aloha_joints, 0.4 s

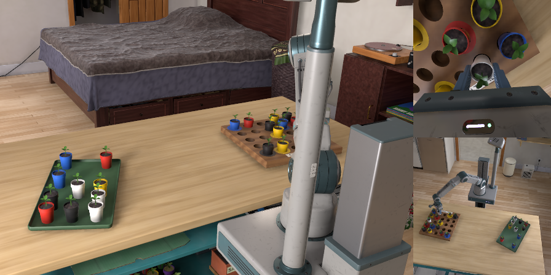R joints 26 45 -21 84 18 55 -15, 510 -377 62, 0 1 -100, -61 -79 -1, 40. Torso joints 503. Base. Camera -780 771 779, 81 -44 -40, -46 -89 3
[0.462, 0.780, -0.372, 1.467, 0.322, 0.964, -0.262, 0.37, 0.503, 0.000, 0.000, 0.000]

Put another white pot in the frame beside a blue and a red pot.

[0.474, 0.800, -0.359, 1.472, 0.334, 0.942, -0.273, 0.48, 0.503, 0.000, 0.000, 0.000]
